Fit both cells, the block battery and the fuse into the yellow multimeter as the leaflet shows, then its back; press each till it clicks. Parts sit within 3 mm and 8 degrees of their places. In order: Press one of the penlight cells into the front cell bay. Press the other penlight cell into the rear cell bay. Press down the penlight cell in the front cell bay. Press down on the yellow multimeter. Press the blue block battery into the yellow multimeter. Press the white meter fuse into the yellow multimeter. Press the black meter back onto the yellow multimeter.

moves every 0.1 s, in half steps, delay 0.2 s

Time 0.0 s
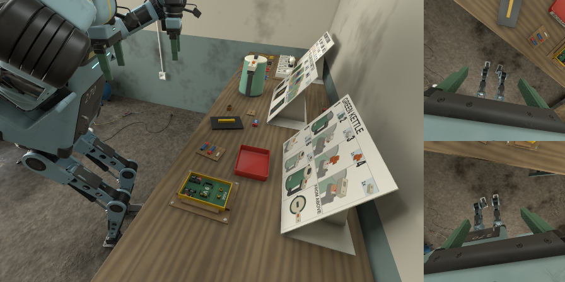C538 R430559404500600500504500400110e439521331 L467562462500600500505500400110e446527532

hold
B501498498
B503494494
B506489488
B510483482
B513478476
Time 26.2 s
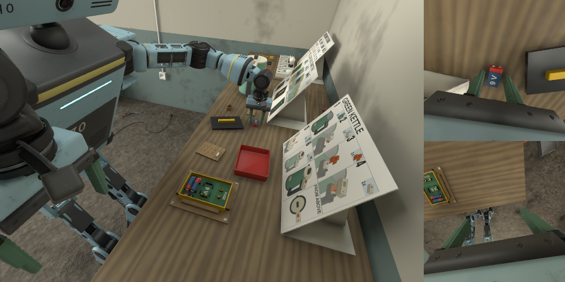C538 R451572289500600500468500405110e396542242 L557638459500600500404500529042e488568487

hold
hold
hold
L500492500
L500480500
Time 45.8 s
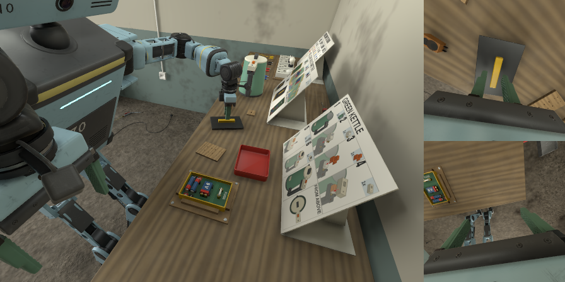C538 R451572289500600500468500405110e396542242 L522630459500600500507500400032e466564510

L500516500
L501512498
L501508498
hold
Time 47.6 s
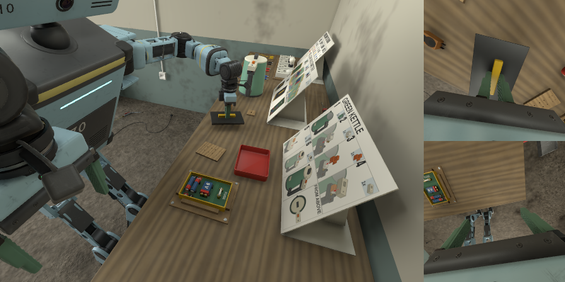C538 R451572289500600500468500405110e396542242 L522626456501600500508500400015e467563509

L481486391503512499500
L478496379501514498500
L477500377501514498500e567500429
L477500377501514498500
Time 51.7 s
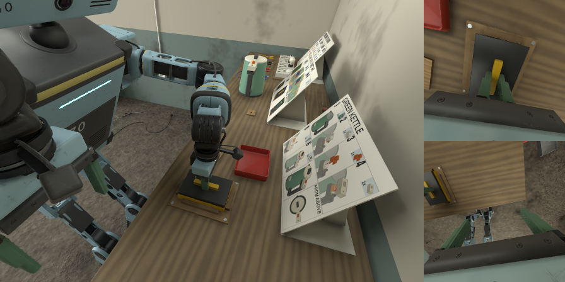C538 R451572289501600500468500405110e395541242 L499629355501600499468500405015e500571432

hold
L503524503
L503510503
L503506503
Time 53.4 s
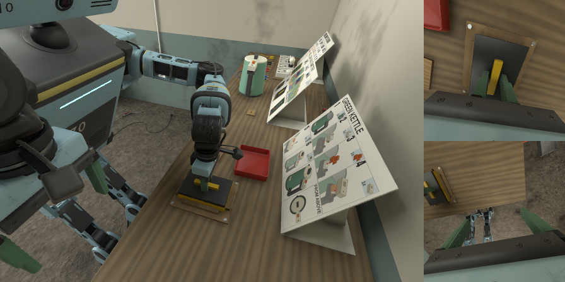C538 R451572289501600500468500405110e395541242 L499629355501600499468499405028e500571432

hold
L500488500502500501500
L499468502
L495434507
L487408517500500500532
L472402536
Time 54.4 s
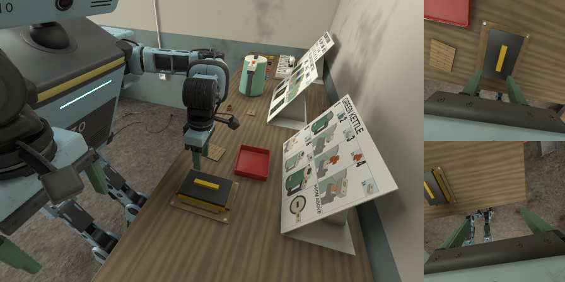C538 R451572288500600500468500405110e395541242 L494606363501600500468500405059e502560438

L484498522e499502519
L494504511
L499502504
hold
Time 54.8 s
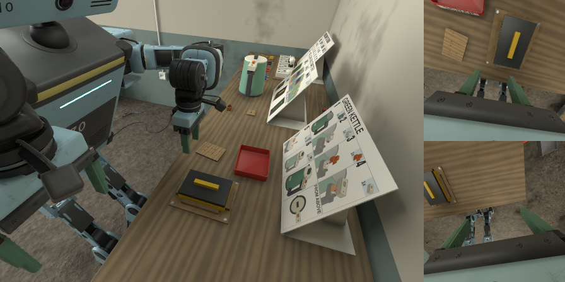C538 R451572289501600500468500405110e395541242 L487602372501600499468500405060e502558446

hold
hold
hold
hold
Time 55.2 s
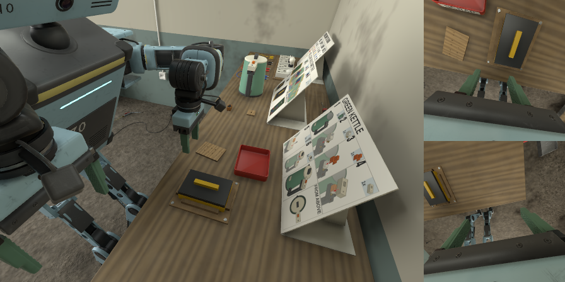C538 R451572289501600500467500405110e396542242 L487602373501600500468500405060e502558447

hold
hold
hold
hold
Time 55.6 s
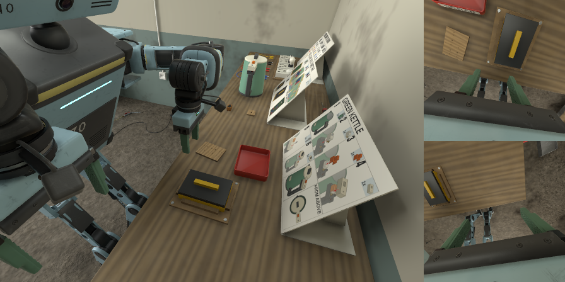C538 R451572289500600500468500405110e396542242 L487602373501600500468500405060e502558447

done
